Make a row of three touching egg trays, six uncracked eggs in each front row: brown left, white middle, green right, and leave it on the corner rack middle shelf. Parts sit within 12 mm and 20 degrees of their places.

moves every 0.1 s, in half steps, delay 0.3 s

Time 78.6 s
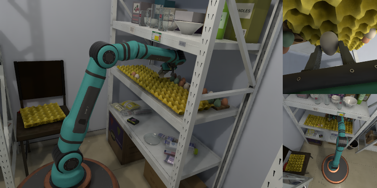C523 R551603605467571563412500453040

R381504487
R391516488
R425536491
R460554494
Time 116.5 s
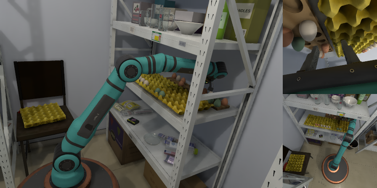C523 R604607559466571562412499453053

hold
hold
hold
R498518498
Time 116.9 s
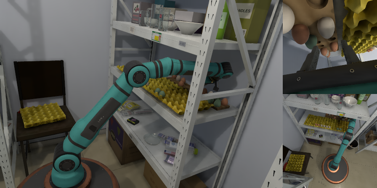C523 R612607562466571562412500453053

R498536498500500498497
R498550498
R498546498
R498532496500500500497
hold
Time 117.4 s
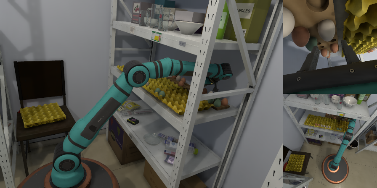C523 R612610562467571562412500453052

R498502496500500500497
R498498498
R498498498500500500497
hold
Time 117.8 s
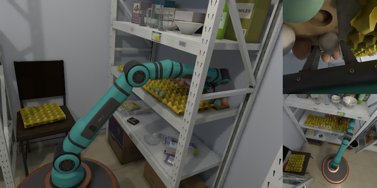C523 R612617562467571562412500453047

R498498498500500500497
hold
R498490498
R498470498
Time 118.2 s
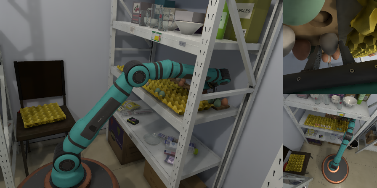C523 R612617562467571562412500453040

R490446499
R470426499
R443424503
R411446504
R389474508
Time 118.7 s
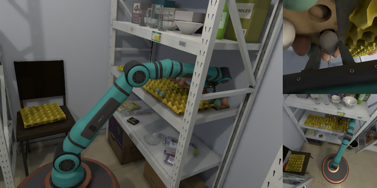C523 R612613562467571562412500453040

R377492508
R375496506
R375498506
R375496506
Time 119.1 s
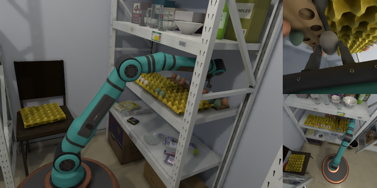C523 R598603563467571562412500453040

R377496506
R377496506
R375496506
R375496506
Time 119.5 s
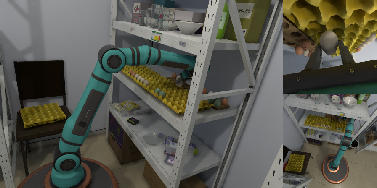C523 R576603565467571562412500453040

R375496508
R379498507
R383506507
R397520504
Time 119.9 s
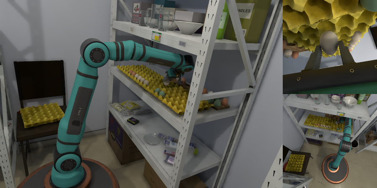C523 R553603566467571562412500453040

R432542502
R466556499
R490556499
R498542498
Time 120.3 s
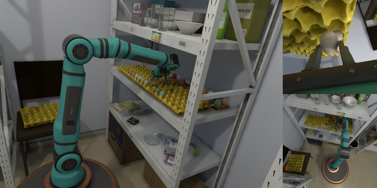C523 R532605568467571562412500453040

R498520498
hold
R498498498
hold
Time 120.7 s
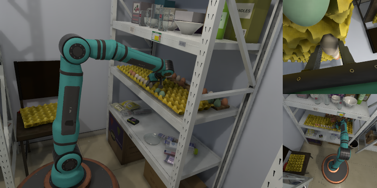C523 R527615568467571562412500453040

hold
R498498498500500500513
hold
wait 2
R498490498
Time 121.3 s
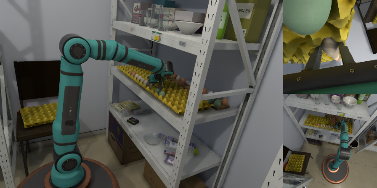C523 R527616568467571562412500453040

R498466498
R510446497
R544442498
R585456498
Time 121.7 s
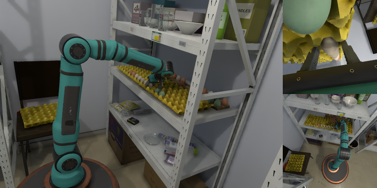C523 R527615568467571562412500453053

R612476501
R625490500
R629496500
R631498500
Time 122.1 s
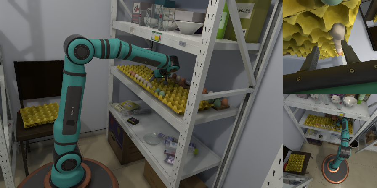C523 R537606568467571562412500453053

R631498500
R631498500
R631498498
R631500500
